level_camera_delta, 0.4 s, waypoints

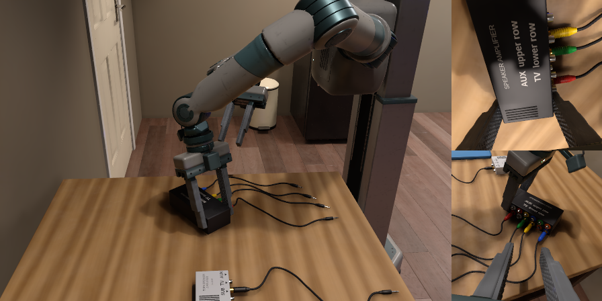R 15 509 1059, -27 65 -71, -93 1 37, 40. L -22 600 831, 20 95 -23, 76 -1 64, 70. Camera 632, 0 46 89, 100 0 0

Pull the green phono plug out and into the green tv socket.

R500500500500500500500 L467500450500534501490
